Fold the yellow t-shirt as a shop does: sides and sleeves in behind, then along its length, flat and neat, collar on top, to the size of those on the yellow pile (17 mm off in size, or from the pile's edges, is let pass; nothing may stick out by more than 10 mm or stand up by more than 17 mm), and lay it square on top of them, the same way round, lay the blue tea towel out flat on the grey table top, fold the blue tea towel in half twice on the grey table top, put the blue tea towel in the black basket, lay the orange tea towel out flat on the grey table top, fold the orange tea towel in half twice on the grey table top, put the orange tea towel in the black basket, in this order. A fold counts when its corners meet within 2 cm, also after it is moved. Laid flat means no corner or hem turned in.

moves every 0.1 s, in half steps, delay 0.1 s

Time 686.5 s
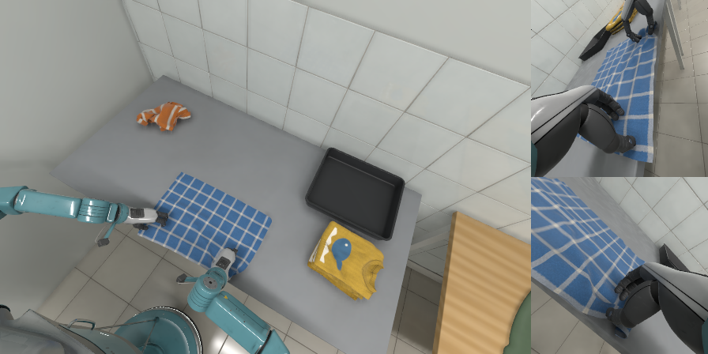C562 R479724282500600500544500590029t516527623i521574625m504568625e525674212 L411724314500600500405500468044t515482624i521424626m504424625e316668310

R498498498t500494500m500506500 Li500502499
R500496498i500500501
R500496500
Rt500499500 Li500501500
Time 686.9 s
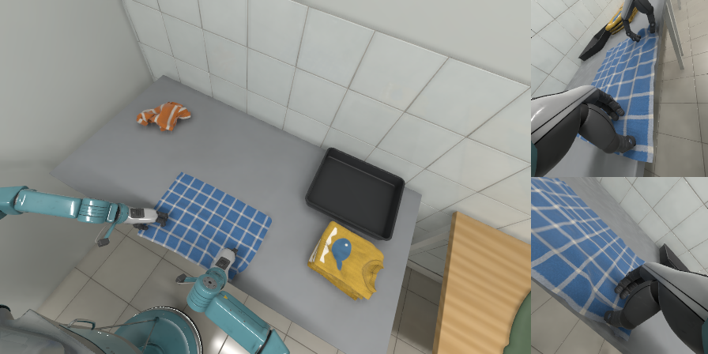C562 R479724281500600499544501590038t515520624i521574625m504573625e525674212 L411724314500600500405499468042t515482624i521425625m504424625e316668310

hold
Li500500501
Lm500499501
R500500502498500502500
hold
R497500504496500501500 Li500499500
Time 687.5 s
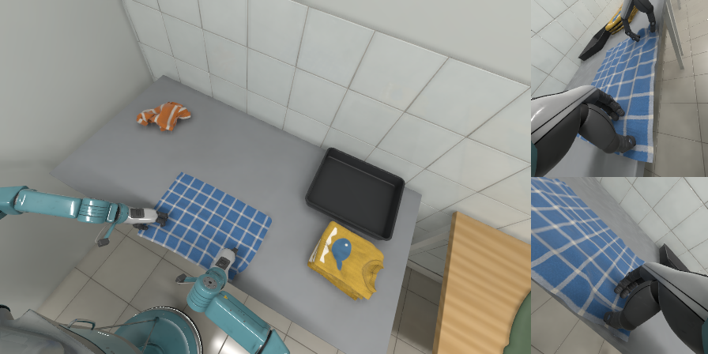C562 R479723281500600499544501590040t515519624i521574626m504574625e525674212 L411724314499600500405499468042t515482624i521426625m504424625e316667310

R493498503493500503500
R493496505491500505500
R493496505489500506500
R493498503487500506500 Li500498500
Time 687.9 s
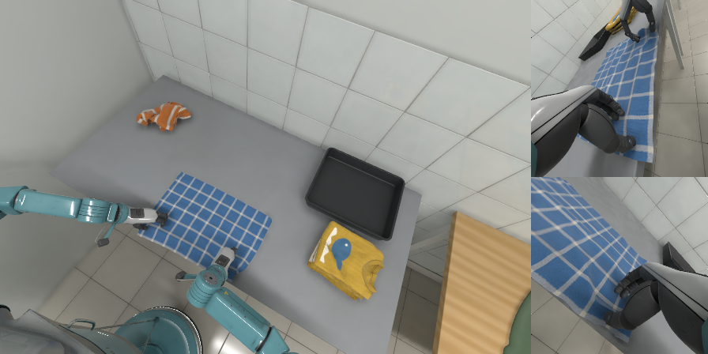C562 R478723282498600495544505590040t515519624i521574626m504574625e524673214 L411724314499600500405499468042t515482624i521425625m504424625e316667310

R496498499487500506500
R495500493491500505500
R496500489493500503500 Lm499499501
R492500485495500503500
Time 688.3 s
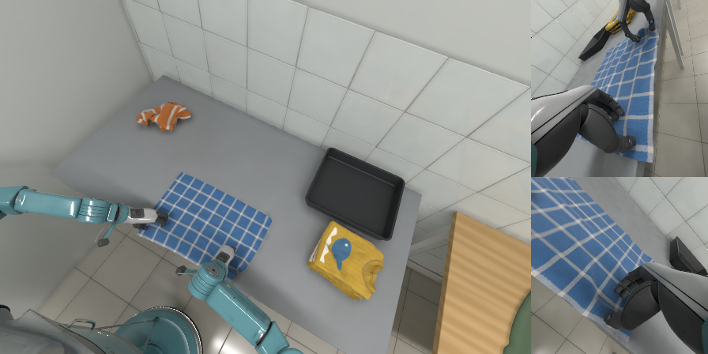C562 R477722281493599486544515589040t515519624i521574626m504574625e524673216 L411724314499600500405499468043t515482624i521425625m504424625e316667310

R490498482496500501500
R489500480496500501500
R489500480495500503500
R491500480
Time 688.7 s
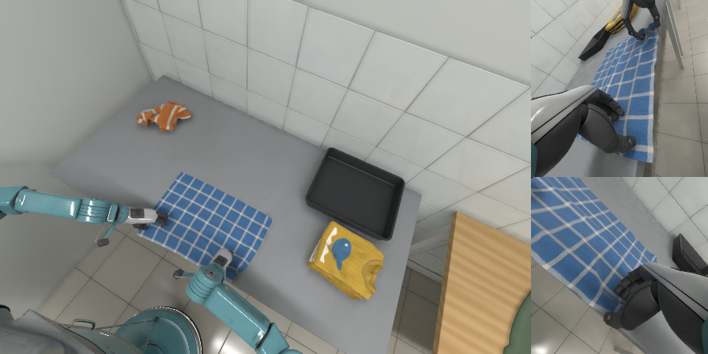C562 R475722277492598483543519588040t515519624i521574626m504574625e524673215 L411724314499600500405499468043t515482624i521424625m504425625e316667310

R491500478498500502500 Li500499501
R489502478 Lm500498501
R487502476
R489502478
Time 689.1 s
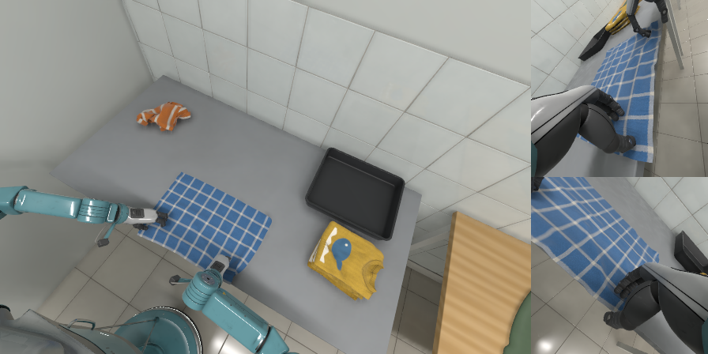C562 R473722273490598482543521588040t515519624i521574626m504574625e524673214 L411724314499600500405499468043t515482624i521424626m504424625e316667310

R491500480e502494498
R490500482
R492496485502500498500 Li501498500
R494492489 Lm501498500
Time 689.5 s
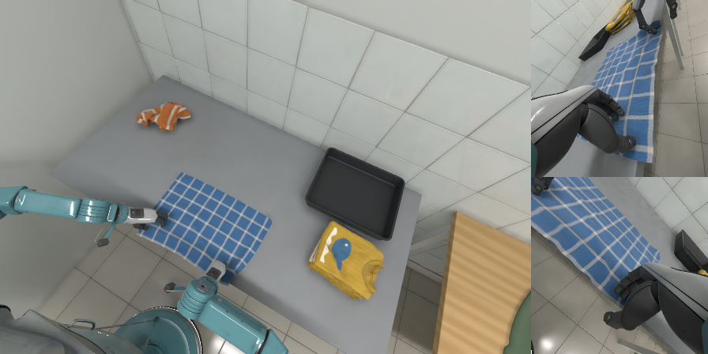C562 R470722268490598482543521588040t515519624i521574626m504574625e525673213 L411724314500600500405500468043t515482624i521424626m504424626e316668310

R495488491502500498500
R497486493
R499486496502500498500 Li500499500
Lm500499500
